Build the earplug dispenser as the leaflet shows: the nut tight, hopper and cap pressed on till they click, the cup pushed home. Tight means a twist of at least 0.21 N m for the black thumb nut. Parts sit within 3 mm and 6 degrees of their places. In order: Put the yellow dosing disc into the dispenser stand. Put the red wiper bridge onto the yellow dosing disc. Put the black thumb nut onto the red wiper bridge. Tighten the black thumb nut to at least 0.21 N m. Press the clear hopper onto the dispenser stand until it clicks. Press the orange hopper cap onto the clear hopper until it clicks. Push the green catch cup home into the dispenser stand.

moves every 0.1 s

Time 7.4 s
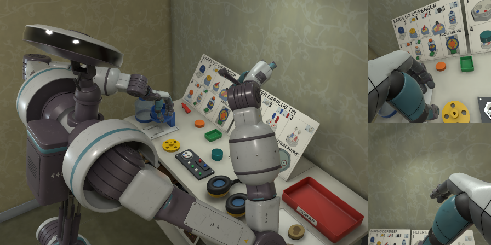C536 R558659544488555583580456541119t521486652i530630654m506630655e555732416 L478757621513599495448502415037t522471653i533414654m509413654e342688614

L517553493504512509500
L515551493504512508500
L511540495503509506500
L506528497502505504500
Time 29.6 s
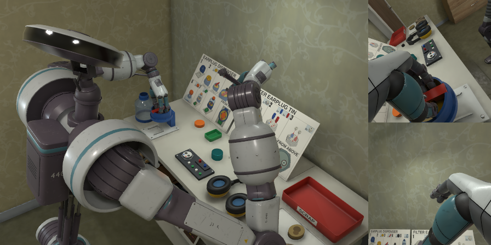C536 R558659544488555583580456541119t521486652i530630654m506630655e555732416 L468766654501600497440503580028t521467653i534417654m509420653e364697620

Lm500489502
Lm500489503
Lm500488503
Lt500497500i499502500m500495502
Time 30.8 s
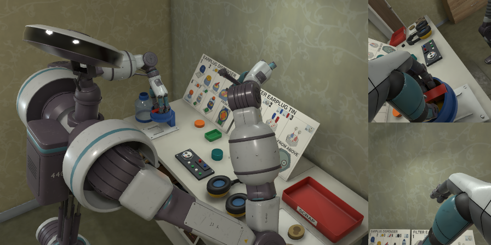C536 R558659544488555583580456541119t521486652i530630654m506630655e555732416 L468765654501600497440503580034t521470653i534415654m509416654e364697620

L513470489504498498500m500486501
L523468479508496496500m500499499
L531473471512496493500m500504499e484485499
L535481467514496490500m500505499
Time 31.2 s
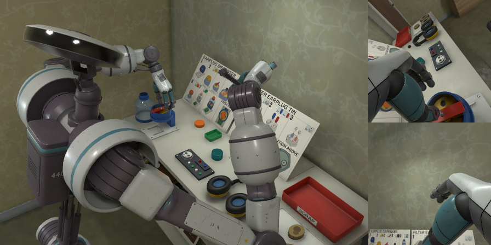C536 R558659544488555583580456541119t521486652i530630654m506630655e555732416 L477754648506600507437498578045t521474653i534410654m509407655e360692620

L538488464513495488500m500503500
L540493463512495488500
L542496463510496488500
L543499463507496488500
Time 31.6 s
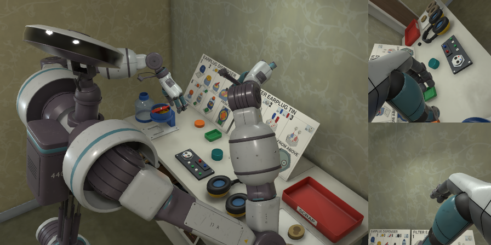C536 R558659544488555583580456541119t521486652i530630654m506630655e555732416 L493750634519595525432495573044t521474653i534410654m509410655e358692620

L543502463502496490500e516513501
L543504463498496493500
L544505464496497494500
L544509465496497495500
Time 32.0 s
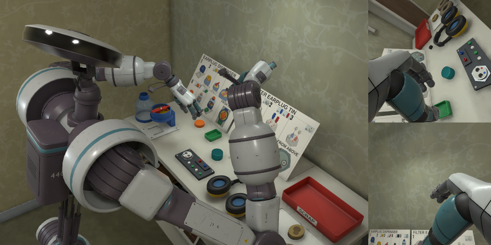C536 R558659544488555583580456541119t521486652i530630654m506630655e555732416 L510751619527593526427502569044t521474653i534410654m509410655e367699620

L544510465496496495500
L544510465496496496500
L543511465496496496500e535523496
L543512465496496496500e536523495
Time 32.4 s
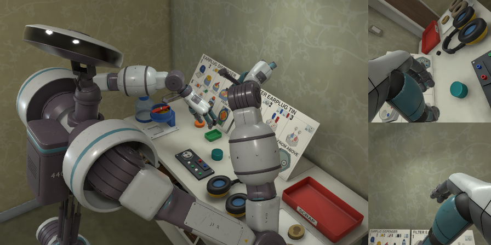C536 R558659544488555583580456541119t521486652i530630654m506630655e555732416 L528755605530593522424509564044t521474653i534410654m509410655e381709619

L542514466496496496500e535524492
L542516466496497496500e536526489
L542516466496497496500e536526487
L542518466496496496500e537527485
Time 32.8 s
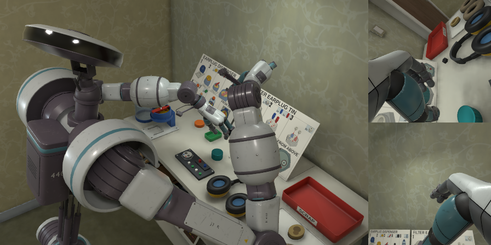C536 R558659544488555583580456541119t521486652i530630654m506630655e555732416 L545761591533593518422516560044t521474653i534410654m509410655e396719615

L542519466496496496500
L542518467496496497500
L542520467496496500500
L542521467495495504500
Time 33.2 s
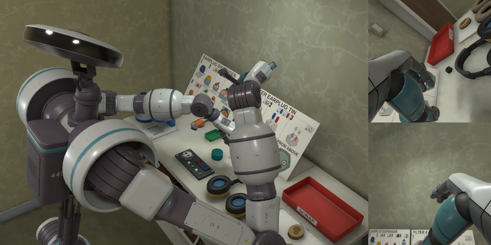C536 R558659544488555583580456541119t521486652i530630654m506630655e555732416 L562768577535593514419522554044t521474653i534410654m509410655e412729608

L543522467494495508500
L544522467494495512500
L544522468494495514500
L544522468494495514500
